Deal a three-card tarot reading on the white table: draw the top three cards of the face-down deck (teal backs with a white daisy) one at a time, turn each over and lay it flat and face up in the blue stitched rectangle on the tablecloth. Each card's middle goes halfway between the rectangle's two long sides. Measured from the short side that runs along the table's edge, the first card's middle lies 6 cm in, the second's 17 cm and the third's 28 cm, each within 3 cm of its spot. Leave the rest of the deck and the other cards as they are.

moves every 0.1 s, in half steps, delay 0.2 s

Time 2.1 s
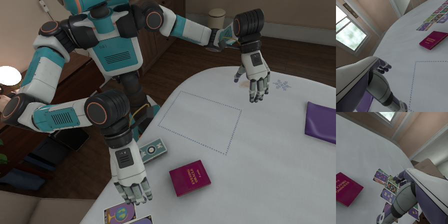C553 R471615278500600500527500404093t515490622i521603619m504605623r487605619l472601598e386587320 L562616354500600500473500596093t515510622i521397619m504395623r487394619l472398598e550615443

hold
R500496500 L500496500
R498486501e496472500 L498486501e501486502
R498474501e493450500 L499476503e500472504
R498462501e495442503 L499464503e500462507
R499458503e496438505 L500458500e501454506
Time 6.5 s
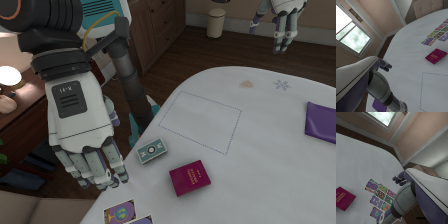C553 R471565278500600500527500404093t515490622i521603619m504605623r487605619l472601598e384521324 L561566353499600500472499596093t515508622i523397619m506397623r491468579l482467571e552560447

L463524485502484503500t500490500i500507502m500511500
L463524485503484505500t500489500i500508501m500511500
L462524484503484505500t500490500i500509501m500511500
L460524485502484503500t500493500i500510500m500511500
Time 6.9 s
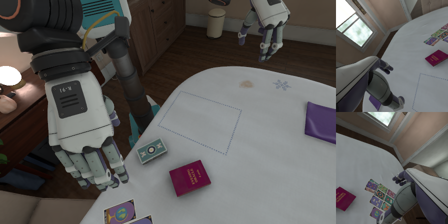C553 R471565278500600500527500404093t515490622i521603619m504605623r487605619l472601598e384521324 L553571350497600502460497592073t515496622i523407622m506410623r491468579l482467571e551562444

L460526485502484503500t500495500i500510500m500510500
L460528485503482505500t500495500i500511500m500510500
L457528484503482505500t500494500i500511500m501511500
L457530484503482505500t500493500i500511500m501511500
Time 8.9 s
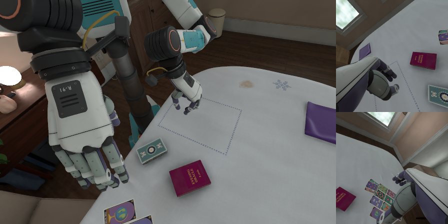C553 R471565278500600500527500404093t515490622i521603619m504605623r487605619l472601598e384520324 L500610330474596505409474532015t516468622i523437623m507437623r491468578l482467571e526584405

L440548479504472507500e451514467
L437550478504472507500e441520469
L436550476504470507500
L436552476505470508500
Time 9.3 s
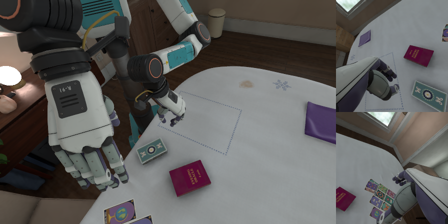C553 R471565278500600500527500404093t515490622i521603619m504605623r487605619l472601598e384520324 L487621325469595502406468511015t516467622i523437623m507437623r491468578l482467571e517586397

L435554475505468508500e433512471
L433556476504468507500e447498464
L434554477504470507500e462486462
L441550480504472507500e465482463
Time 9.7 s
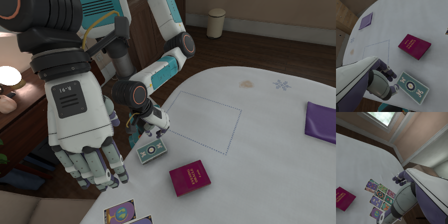C553 R471565278500600500527500404093t515490622i521603619m504605623r487605619l472601598e384520324 L472633319463593498408463487015t516467622i523437623m507437623r491468578l482467571e502590390

L449546482503476505500e460488470
L454540484503480505500
L460534485503482505500
L464532487502484503500
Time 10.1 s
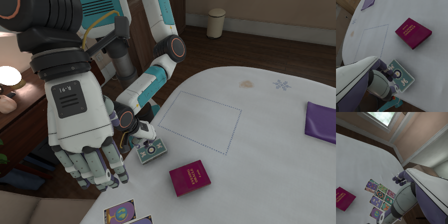C553 R471565278500600500527500404093t515490622i521603619m504605623r487605619l472601598e384520324 L459645314460591493415460466015t516467622i523437623m507437623r491468578l482467571e492587382

L477522493499488503500
L492506498
hold
hold
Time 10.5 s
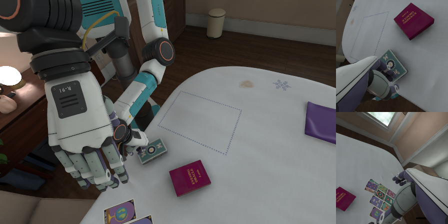C553 R471565278500600500527500404093t515490622i521603619m504605623r487605619l472601598e384521324 L451652311458590490421458455015t516467622i523437623m507437623r491468578l482467571e483586379

L502512499
L502524499
L502520499
L502512499e502492492
